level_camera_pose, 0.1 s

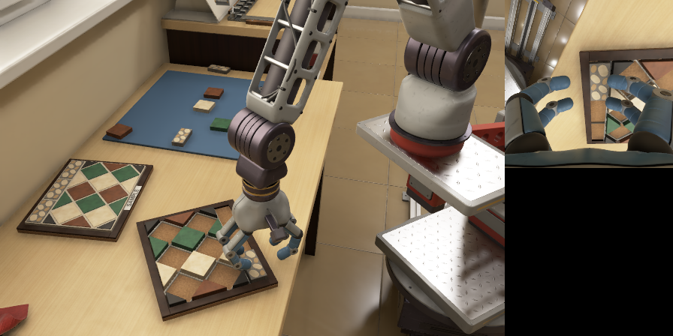R 12 640 613, 0 100 0, -94 0 -35, 48, tips 18 -32 131, 18 32 131, -18 32 131, -18 -32 131. Base. Camera 670, 0 59 81, 100 0 0
R503660403500600500406500465048t500500500i500500500m500500500r500500500 B500500500

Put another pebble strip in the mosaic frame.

R502655408500600501405501469048
